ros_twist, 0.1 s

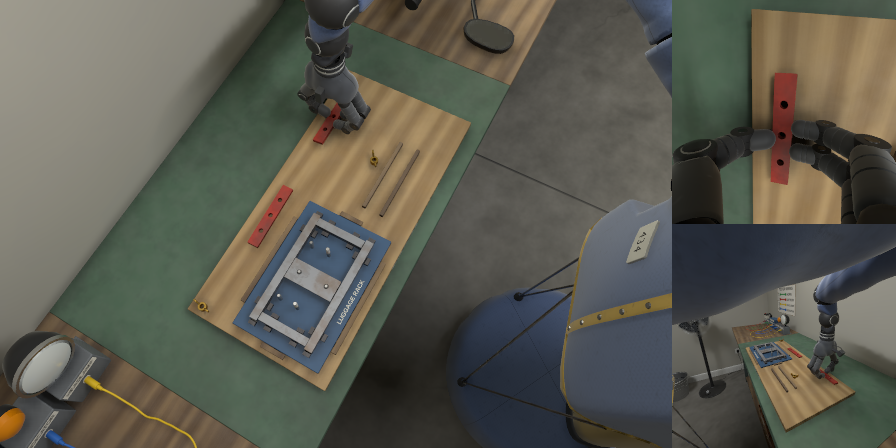R 723 -263 24, 1 0 -100, -98 19 -1, 17, tips 0 -22 159, 15 17 159, -15 18 159. Base. Camera 470 322 992, 16 -33 -93, -95 -32 -5

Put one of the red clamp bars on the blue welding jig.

twist: {linear: {x: -0.001, y: -0.004, z: 0.023}, angular: {x: 0.00, y: 0.00, z: 0.00}}
gripper: {position: 0.002}
thumb: {thumb_x: 0.000, thumb_y: 0.000, thumb_z: 0.000}
index: {index_x: 0.000, index_y: 0.000, index_z: 0.000}
middle: {middle_x: 0.000, middle_y: 0.000, middle_z: 0.000}
cmd_vel: {linear: {x: 0.000, y: 0.000}, angular: {z: 0.00}}
